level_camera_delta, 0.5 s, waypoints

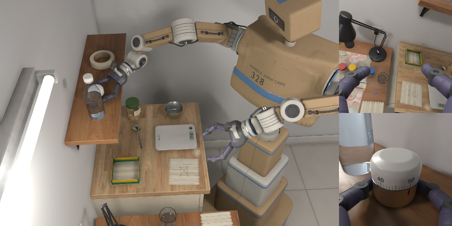R -316 968 1021, -67 27 -69, -72 0 70, 55, tips 0 -37 146, 0 34 146. L 112 943 735, -78 62 5, -15 -27 95, 76, tips 0 47 146, 0 -46 147. Camera 2322, -2 73 69, 100 2 0

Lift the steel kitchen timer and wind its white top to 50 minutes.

R500502499500500500485t500525494i500465488 L500501498500500500501t500501500i500499500
